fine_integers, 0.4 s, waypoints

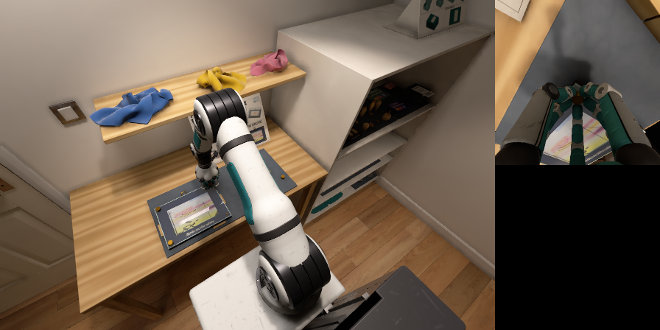R 615 -18 46, 0 0 -100, -96 29 0, 19, tips 0 -17 147, 17 -6 147, 11 14 147, -11 15 147, -17 -5 147. Base. Head -32 50. Camera 9 146 911, 54 -34 -77, -53 -85 0
61519,-1794,4640,18649,-25242,32,1945,0,-1733,14696,1706,-578,14694,1058,1425,14679,-1068,1461,14670,-1671,-514,14708,0,0,0,-5592,8741

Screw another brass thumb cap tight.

61509,-1848,4496,10347,-29606,24,203,0,-1044,14375,812,-263,14274,492,725,14262,-542,743,14235,-752,-286,14238,-12,-6,0,-5565,8745
